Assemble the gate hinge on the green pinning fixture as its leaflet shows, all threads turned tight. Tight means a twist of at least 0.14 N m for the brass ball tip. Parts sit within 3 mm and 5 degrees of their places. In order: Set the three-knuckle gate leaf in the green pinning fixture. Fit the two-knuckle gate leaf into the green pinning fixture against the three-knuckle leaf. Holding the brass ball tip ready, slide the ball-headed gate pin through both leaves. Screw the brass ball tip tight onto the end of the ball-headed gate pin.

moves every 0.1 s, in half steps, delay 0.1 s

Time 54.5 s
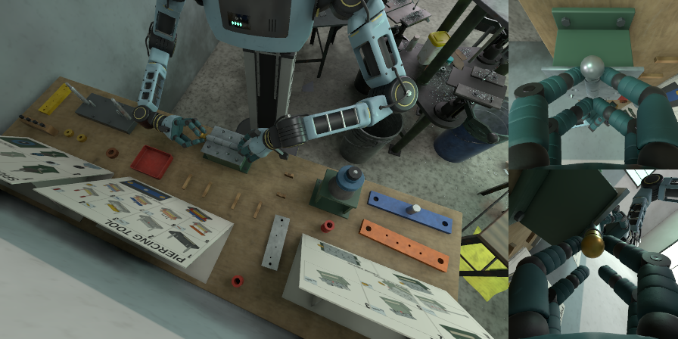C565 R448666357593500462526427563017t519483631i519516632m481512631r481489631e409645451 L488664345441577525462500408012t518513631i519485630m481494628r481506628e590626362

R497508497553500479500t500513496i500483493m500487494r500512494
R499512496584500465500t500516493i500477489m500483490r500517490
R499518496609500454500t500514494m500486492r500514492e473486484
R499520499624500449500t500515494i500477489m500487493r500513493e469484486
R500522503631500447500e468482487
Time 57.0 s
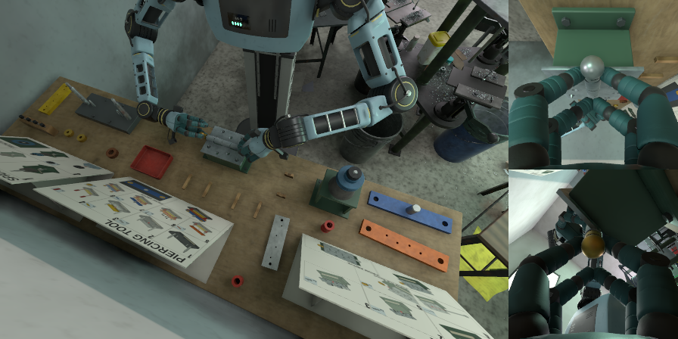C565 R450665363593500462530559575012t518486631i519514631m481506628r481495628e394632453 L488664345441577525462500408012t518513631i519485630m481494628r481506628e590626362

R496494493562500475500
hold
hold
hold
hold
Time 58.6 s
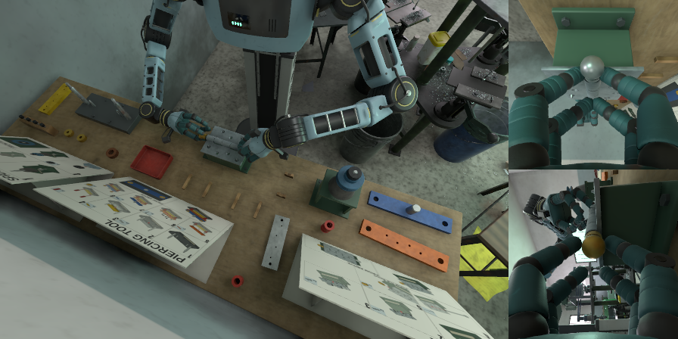C565 R451670365593500462495599487022t518481631i519519632m481516630r481484630e407642457 L488664345441577525462500408012t518513630i519485631m481494628r481506628e590626362

R497520491361500558500m500503501r500497501e540528486
R494516486359500557500e537526481 Li499520491
R494514483359500557500
R493510482359500557500r500499500
R492506480361500555500 Li499520491
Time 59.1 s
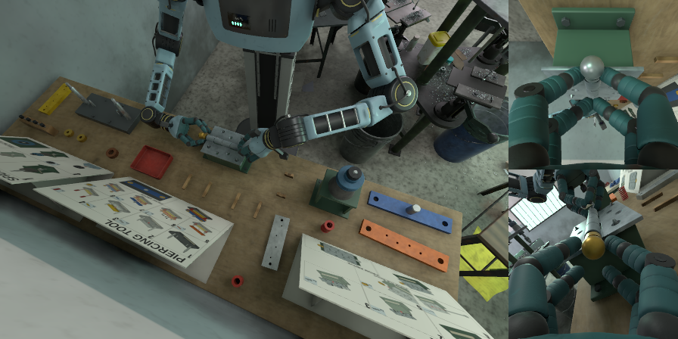C565 R450673362593500462464532412022t518481631i519519632m481518631r481482631e415648453 L488664345441577525462500408012t518513630i519485631m481494628r481506628e590626362

R492500480362500557500 Li499520491
R492494480362500557500 Li499520491
R493488482361502558500 Li499520491
R494484483359500557500 Li499520491
R496480487359500557500 Li499520491
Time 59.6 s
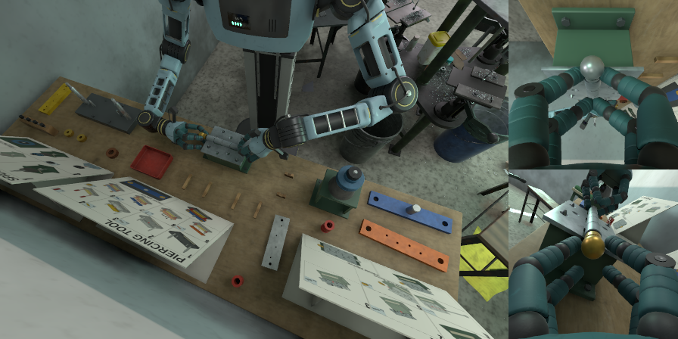C565 R448672357593500462473430434022t518481631i519519632m481518631r481481631e421651448 L488664345441577525462500408012t518513630i519485631m481494628r481506628e590626362

R497478491361500558500e514506489 Li499520491
R499476496361500558500e513504496 Li499520491
R500476500362500557500 Li499520491
R501476507361500555500 Li499520491
R504478510364500555500 Li499520491
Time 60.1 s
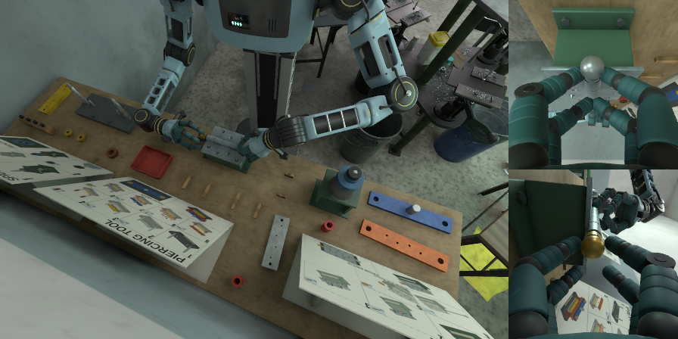C565 R448668356593500463511405528022t518481631i519519632m481518631r481481631e425653447 L488664345441577525462500408012t518513630i519485631m481494628r481506628e590626362

R504482513378500550500 Li499520491
R504486513399500540500 Li499520491
R504492510435500525500 Li499520491
R501496504467500512500 Li499520491
Li498520491
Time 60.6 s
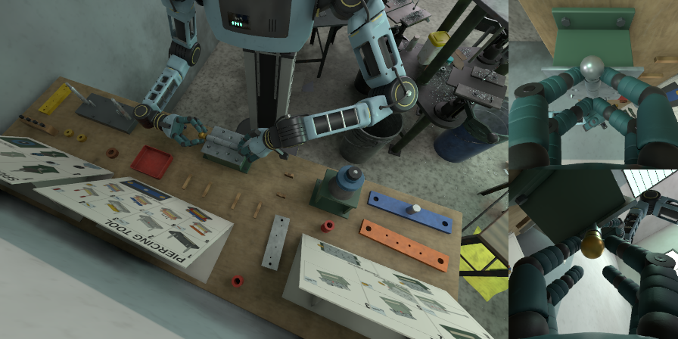C565 R448665358593500462532448579022t518481631i519519632m481518631r481481631e429653448 L488664345441577525462500408012t518513630i519485631m481494628r481506628e590626362

Li498520491
Li498520491
Li498520491
Rt500505500i500494500m500496500r500505500 Li498520491
Li498520491
Rt500505500i500494500m500496500 Li498520491
Rt500501500i500499499m500496500r500505500 Li498520491
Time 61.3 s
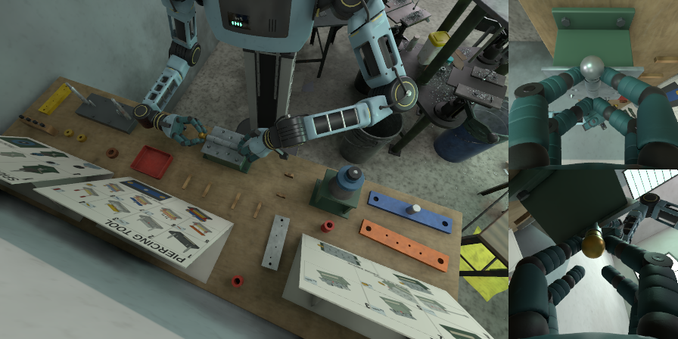C565 R448665358593500462532448579016t518484631i519516632m481516631r481485631e429653448 L488664345441577525462500408012t518513630i519485631m481494628r481506628e590626362

R501498501501500499500m500496500r500505500 Li498520491
R501498501504500499500m500496500 Li498520491
R500500500518500493500t500507498i500489497m500494498r500506498 Li498520491
R497504497541500485500t500512495i500481493m500488494r500512494 Li498520491
R496508493572500471500t500516493i500476490m500483491r500517490 Li498520491
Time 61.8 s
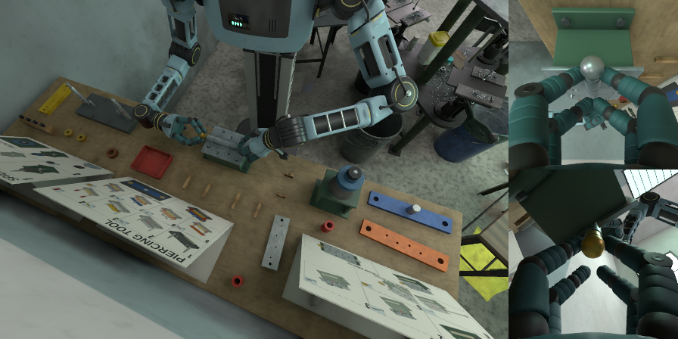C565 R448665358593500462531443576014t518485631i519515631m481510630r481491630e428653448 L488664345441577525462500408012t518513630i519485631m481494628r481506628e590626362

R496514490604500457500r500514492 Li498520491
R496520493624500449500 Li498520491
R499522496635500446500 Li498520491
R500524500639500445500 Li498520491
R501524504641500443500 Li498520491
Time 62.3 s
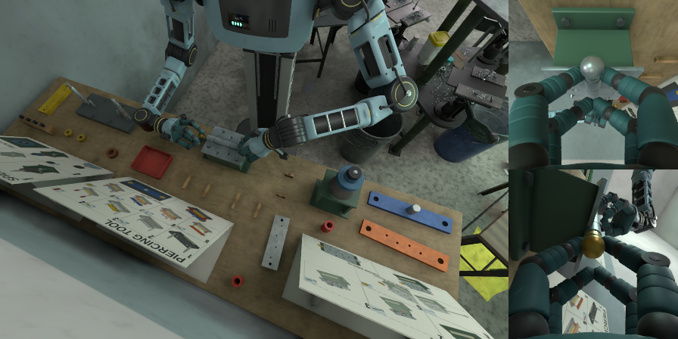C565 R448669356593500463504401510012t518486631i519514631m481506628r481495628e424652446 L488664345441577525462500408012t518513630i519485631m481494628r481506628e590626362

R503522509641500443500 Li498520491
R506520514639500445500e474490514 Li498520491
R506516517639500445500 Li498520491
R507512521638500443500 Li498520491
R508506523638500443500 Li498520491
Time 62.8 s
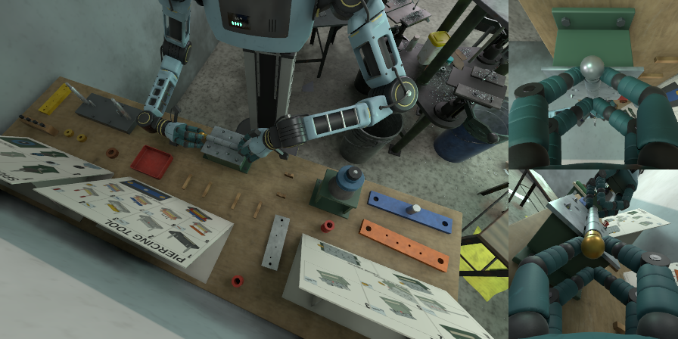C565 R449673358593500462468446422012t518486631i519514631m481506628r481495628e420650449 L488664345441577525462500408012t518513630i519485631m481494628r481506628e590626362

R510502524639500442500 Li498520491
R510496524641500443500 Li498520491
R508492523641500443500 Li498520491
R507486521638500443500e460476522 Li498520491
R507482518638500443500e457472519 Li498520491
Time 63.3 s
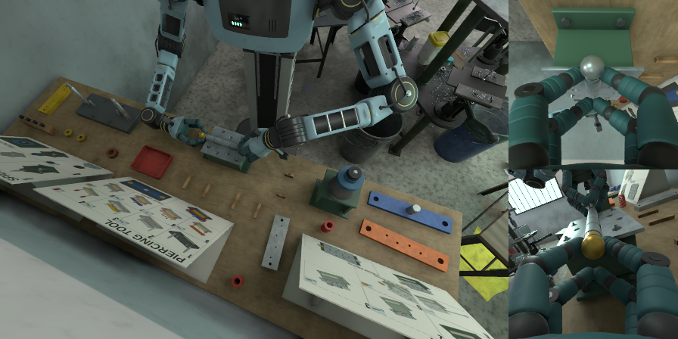C565 R451673363592500462467551421012t518486631i519514631m481506628r481495628e414647455 L488664345441577525462500408012t518513630i519485631m481494628r481506628e590626362

R506480514639500442500e453470515 Li498520491
R504478510639500442500 Li498520491
R503476506639500442500 Li498520491
R500474500638500443500 Li498520491
R499476496638500443500 Li498520491
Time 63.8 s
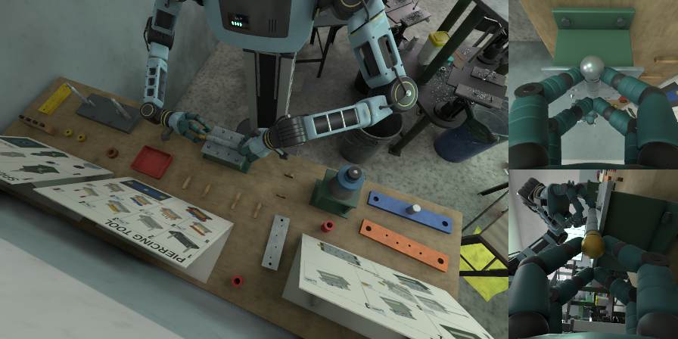C565 R451669365592501462502600506012t518486631i519514631m481506628r481495628e404640457 L488664345441577525462500408012t518513630i519485631m481494628r481506628e590626362

R496478490639500442500 Li498520491
R494482489629500446500 Li498520491
R494486489614500453500 Li498520491
R494492491582500467500 Li498520491
R497496494548500481500 Li498520491
